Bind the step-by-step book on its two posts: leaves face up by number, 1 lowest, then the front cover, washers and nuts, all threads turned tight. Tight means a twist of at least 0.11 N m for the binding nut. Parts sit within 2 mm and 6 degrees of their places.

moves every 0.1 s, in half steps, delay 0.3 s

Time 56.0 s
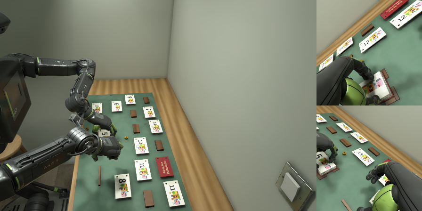C533 R458662407481594528581499558061t515509624i523584626m506584625r490540566l479539560e400613321 L445684455500600500403500478040t515480624i523427625m507422626r490458558l478459552e412628526

Lt500503500m500498500r500500504l500500502
Ll500500502
L498494500
L498478500e503482497
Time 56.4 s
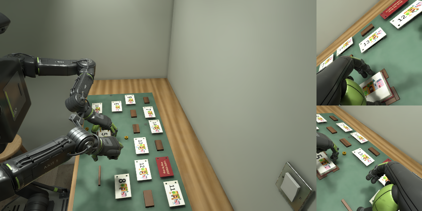C533 R458662407481594528581499558061t515509624i523584626m506584625r490540566l479539560e400613321 L445684455500600500403500478060t515491624i524416625m507415625r490460566l478461559e412628526

L498458502
L499440515
L499434533
L500452564
L502478592e458484579
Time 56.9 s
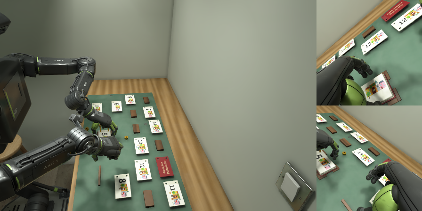C533 R458662407481594528581499558061t515509624i523584626m506584625r490540566l479539560e400613321 L445678456500600500403500478060t515491624i524416625m507415625r490460566l479461560e412623527

L503492608500502500500e443488593
L503498606e437494586
L503498606500502500500e430500581
L503498604e426502574
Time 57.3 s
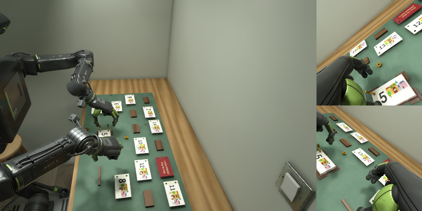C533 R458662407481594528581499558061t515509624i523584626m506584625r490540566l479539560e400613321 L446670471500600500402501478060t515491624i524416625m507416625r490460566l479461560e403619543

L503500608e421498569
L503500608500502500500e421496559
L503498606
L503500604
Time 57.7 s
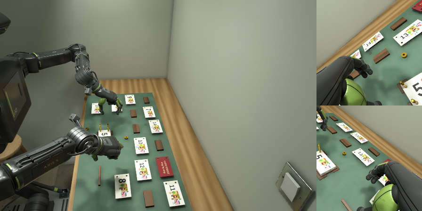C533 R458662407481594528581499558061t515509624i523584626m506584625r490540566l479539560e400613321 L447670494500600500402500479060t515491624i524416625m507416625r490460566l479461560e386619560

L502514592
L503526577500500500500
L501536551
L500542529
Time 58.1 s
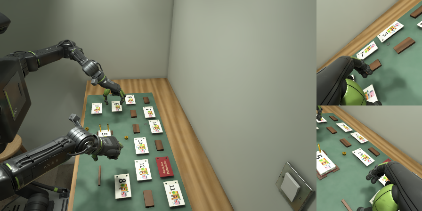C533 R458662407481594528581499558061t515509624i523584626m506584625r490540566l479539560e400613321 L448671517500600500402500480060t515491624i524416625m507415625r490460566l479461560e370619570

L499542513
L497536505500500500500
L498520502
hold
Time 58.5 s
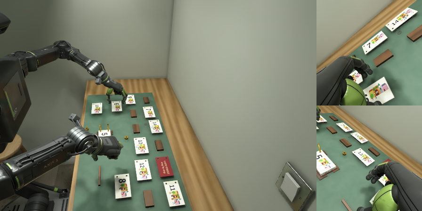C533 R458662407481594528581499558061t515509624i523584626m506584625r490540566l479539560e400613321 L449679527499600500402499480060t515491624i524416625m507416625r490460566l479461560e366622571

hold
hold
L498504498
L498510498
L496514501
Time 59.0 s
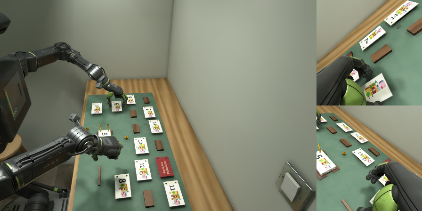C533 R458662407481594528581499558061t515509624i523584626m506584625r490540566l479539560e400613321 L449683528499600500402499480060t515491624i524416625m507416625r490460566l479461560e366624571

L498512500e502500500
L498506500e504494499
Le502496500
hold
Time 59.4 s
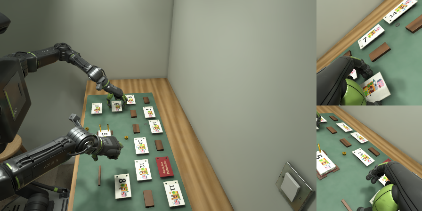C533 R458662407481594528581499558061t515509624i523584626m506584625r490540566l479539560e400613321 L449686528499600500402499480060t515491624i524416625m507416625r490460566l479461560e366624571

L498498500
hold
hold
hold
L498500500
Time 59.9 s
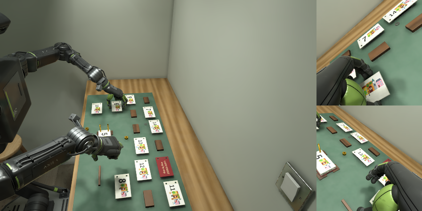C533 R458662407481594528581499558061t515509624i523584626m506584625r490540566l479539560e400613321 L449687528500600500402499480060t515491624i524416625m507416625r490460566l479461560e366624571

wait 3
Lt500487500i500512500m500512500
hold
Lt500493500i500507500m500508500
Lt500494499i499502499r500500499l500500499
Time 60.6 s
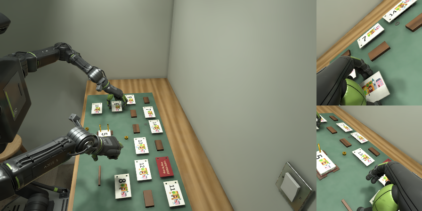C533 R458662407481594528581499558061t515509624i523584626m506584625r490540566l479539560e400613321 L449687528500600500402499480059t515490624i524416625m507416625r490460566l479461560e366624571

Lt501492499i499502499m500504499r500500497l501500497
Lt501491499
Lt501490499i500504500m500505499r500500497l501500497
Lt501489498m499506498r500500497l500500497
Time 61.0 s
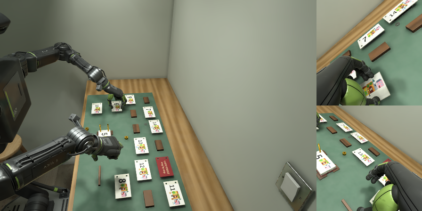C533 R458662407481594528581499558061t515509624i523584626m506584625r490540566l479539560e400613321 L449686528500600500402500480042t515481624i523426625m507424626r490460566l478461559e366624571

Lt501488498i500505499r500500497
Lt501486498m499507498r500500497l500499498
L498490500
L498472498t501485497i500506499m500508498r500499497l501499498
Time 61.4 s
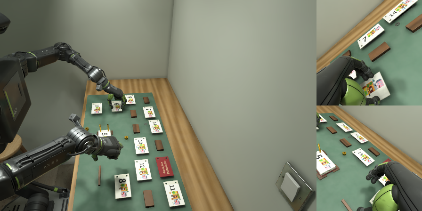C533 R458662407481594528581499558061t515509624i523584626m506584625r490540566l479539560e400613321 L449686528500600500402500480041t515481624i523426625m506423625r490460562l479461555e366624571

L498450492
L498434480l500499498
L496434456
L496452427r499499499
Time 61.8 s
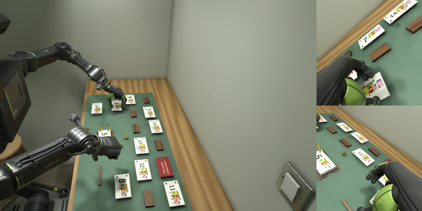C533 R458662408481594528581499558061t515509624i523584626m506584625r490540566l479539560e400613321 L449683527499600500402499480041t514481624i524426625m506423625r490459559l479460553e366622571

L496472409e565490469
L496488400e573490461
L494496399500498500500r500499499l500499499
L492500397
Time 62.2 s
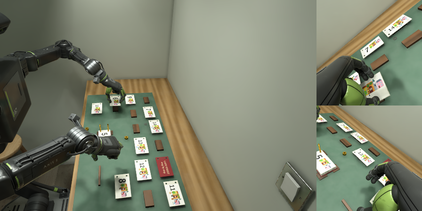C533 R458662407481594528581499558061t515509624i523584626m506584625r490540566l479539560e400613321 L448671515500600500402500480041t514481624i524426625m507423625r490459557l479459552e375619567

L493498395
L494498399500498500500
L494500399e571498425
L494500399
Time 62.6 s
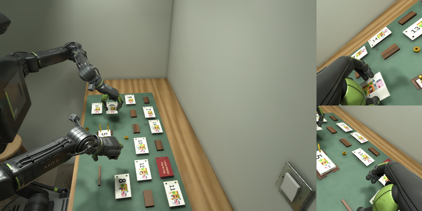C533 R458662407481594528581499558061t515509624i523584626m506584625r490540566l479539560e400613321 L447670493500600500402500479041t514481624i524426625m507423625r490458556l478458551e392619556

L492498401
L492498408500498498500
L494502428
L496508454
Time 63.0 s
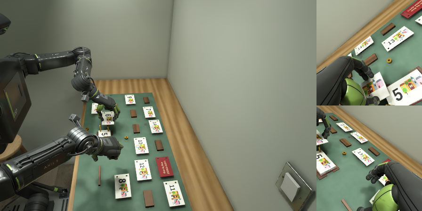C533 R458662407481594528581499558061t515509624i523584626m506584625r490540566l479539560e400613321 L446670467500600500402500478041t514481624i524426625m507423625r490458556l478458551e407620538

L497508476
hold
hold
hold
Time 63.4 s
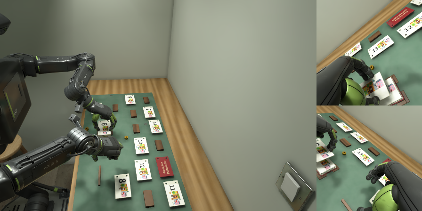C533 R458662407481594528581499558061t515509624i523584626m506584625r490540566l479539560e400613321 L446672456500600500403500477041t514481624i524426625m507423625r490458556l478458551e412622526

hold
L496498501
L496500501e501496496
L496502501e501496496
hold
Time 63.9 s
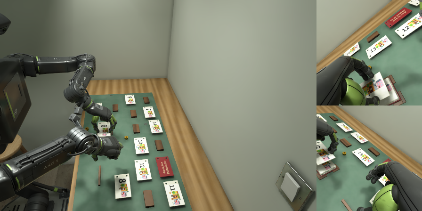C533 R458662407481594528581499558061t515509624i523584626m506584625r490540566l479539560e400613321 L446672455500600500403501478041t514481624i524426625m507423625r490458556l478458551e412622526

L497504503
L498504502
L498502500
hold
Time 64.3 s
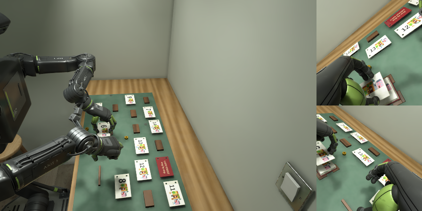C533 R458662407481594528581499558061t515509624i523584626m506584625r490540566l479539560e400613321 L445673455500600500403501478041t514481624i524426625m507423625r490458556l478458551e412621526

hold
hold
L497510503
L497522503
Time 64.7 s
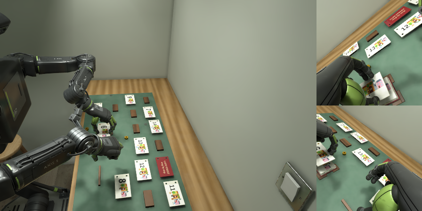C533 R458662407481594528581499558061t515509624i523584626m506584625r490540566l479539560e400613321 L445674455500600500403501478041t514481624i524426625m507423625r490458556l478458551e412622526

L498528502
L498530502
L496528501
L496524501
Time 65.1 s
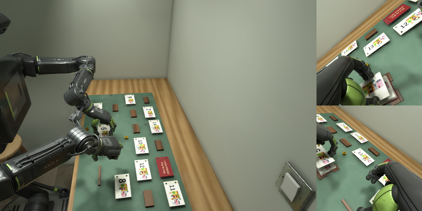C533 R458662407481594528581499558061t515509624i523584626m506584625r490540566l479539560e400613321 L445678455500600500403500478041t514481624i524426625m507423625r490458556l478458551e412624526

L498514500
hold
hold
hold
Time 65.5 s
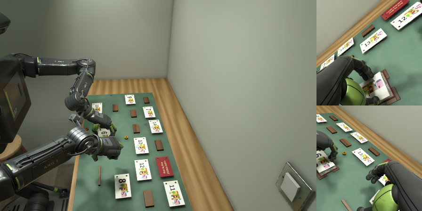C533 R458662407481594528581499558061t515509624i523584626m506584625r490540566l479539560e400613321 L445683455500600500403500478041t514481624i524426625m507423625r490458556l478458551e412628526

hold
hold
L498496502
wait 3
Lt502488497i499504499m499507498l500500501
Lt502496499i499498500m500501499r500502502
Lt501506500i500492500m500495500r500502507l501501504
Lt501510500i500490500m500493500r500502509l501502505
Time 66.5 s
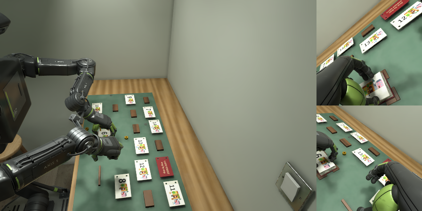C533 R458662407481594528581499558061t515509624i523584626m506584625r490540566l479539560e400613321 L445683455500600500403500478041t514481624i524426625m507423625r490458556l478458551e412628526

Lt500511500m500493500
Lt500506500r500499503
Lm500499500r500500501l500500502
Lr500500501
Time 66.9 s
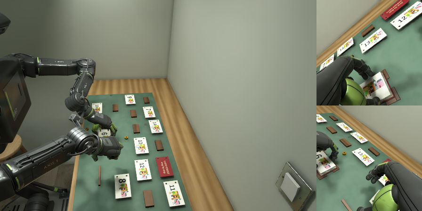C533 R458662407481594528581499558061t515509624i523584626m506584625r490540566l479539560e400613321 L445683455500600500403500478054t515487624i524418625m506418625r490460564l479460556e412628526

L498488502l500500502
L498470502e502478502
L502452508e501468506
L510438516l500501501e497462515
